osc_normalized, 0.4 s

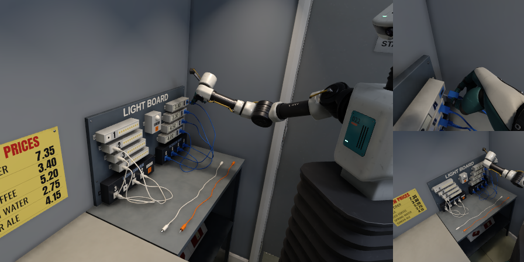R 416 -797 309, 45 -35 -82, -59 -81 2, 4, tips 16 33 124, 16 59 125, 7 45 62, -10 43 55, -22 42 51. Base. Camera 631 581 701, -16 -91 -38, -99 15 6

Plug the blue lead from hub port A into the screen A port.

[0.041, -0.026, -0.001, 0.016, 0.026, 0.019, 1.00, -0.007, 0.004, -0.002, 0.000, 0.000, 0.000, 0.000, 0.000, 0.000, 0.000, 0.000, 0.000, 0.000, 0.000, 0.000, 0.000, 0.000, 0.000]
